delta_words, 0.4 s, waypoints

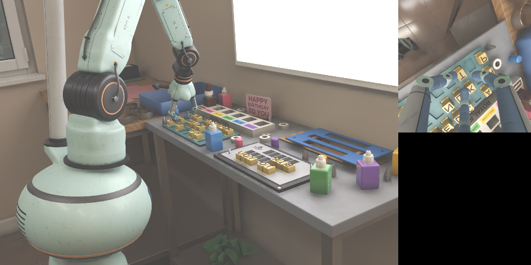R -110 409 1459, -20 91 35, 54 -20 82, 33, tips 0 -24 146, 21 12 147, -21 12 146. Base. Camera 471, -3 31 95, 100 9 0

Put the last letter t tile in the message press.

R left 6 down 13 away 8 tipaway 0 open 1t500500500i500500499m500500500 B500500500
